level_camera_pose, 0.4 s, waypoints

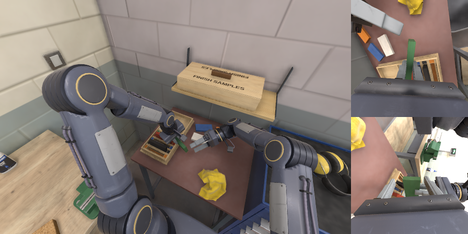R 95 619 406, -87 41 -26, -33 -89 -30, 78. L 10 608 444, 26 95 20, -75 32 -58, 15. Base. Camera 777, 0 70 71, 100 0 0
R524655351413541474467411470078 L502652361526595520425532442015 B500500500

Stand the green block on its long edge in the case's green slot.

R526661344425562477456428447078 L495654376514598512435518427000
